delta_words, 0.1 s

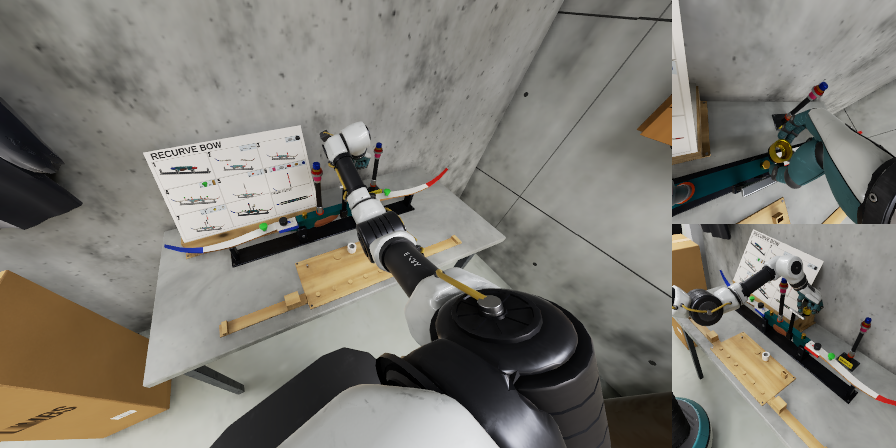R 58 497 718, -9 100 0, 32 3 95, 41, tips 15 19 124, 24 75 125, 7 75 125, -10 41 61, -22 40 56. Base. Head -34 47. Camera 756, 0 73 68, 100 0 0

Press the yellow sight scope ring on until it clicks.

R left 1 up 13 near 1 tipaway 0t500500500i500499500m500500500r500500502l500500502 B500500500
